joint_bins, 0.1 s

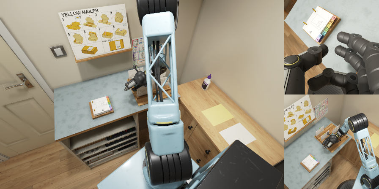R joints 31 38 -12 120 72 59 -24, 604 -206 177, 45 58 -68, 35 -82 -46, 12, tips 0 -19 176, 30 19 178, 0 17 178, -30 -25 119. Torso joints 618. Camera 0 154 907, 51 -41 -76, -63 -78 0

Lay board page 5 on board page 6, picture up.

129 126 126 124 119 129 122 20 128 128 128 128 128 128 128 128 128 128 128 128 128
